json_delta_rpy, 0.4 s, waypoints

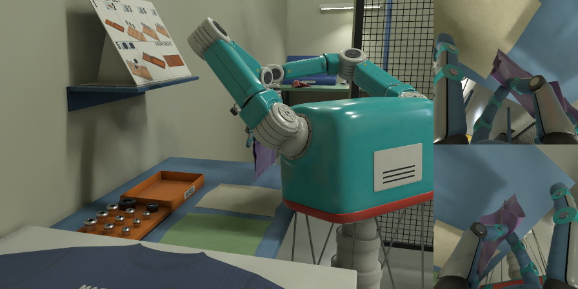R 483 -51 167, 0 0 -100, -87 -49 0, 0, tips 0 -5 120, 75 0 122, 0 7 121, -83 0 119. L 365 96 166, -1 0 -100, 87 49 -1, 0, tips 0 9 120, 83 0 119, 0 -3 119, -76 0 122. Base. Camera -841 983 488, 84 -50 -22, -51 -86 -1

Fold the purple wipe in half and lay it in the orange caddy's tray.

{"right": {"position": {"x": 0.2, "y": -0.1, "z": 0.0}, "thumb": {"thumb_x": 0.0, "thumb_y": 7.3, "thumb_z": -4.9}, "index": {"index_x": 0.2, "index_y": 0.0, "index_z": 0.2}, "middle": {"middle_x": 0.0, "middle_y": -15.7, "middle_z": -10.0}, "ring": {"ring_x": -0.6, "ring_y": 0.0, "ring_z": -0.8}}, "left": {"position": {"x": -0.1, "y": 0.1, "z": 0.0}, "rotation": {"roll": 0.0, "pitch": 0.0, "yaw": -0.1}, "thumb": {"thumb_x": 0.0, "thumb_y": -7.4, "thumb_z": -4.3}, "index": {"index_x": 1.5, "index_y": 0.0, "index_z": -1.7}, "middle": {"middle_x": 0.0, "middle_y": 10.4, "middle_z": -6.7}, "ring": {"ring_x": 0.2, "ring_y": 0.0, "ring_z": 0.1}}, "base": {"forward": -0.3, "left": 0.0, "turn_left": 0.0}}
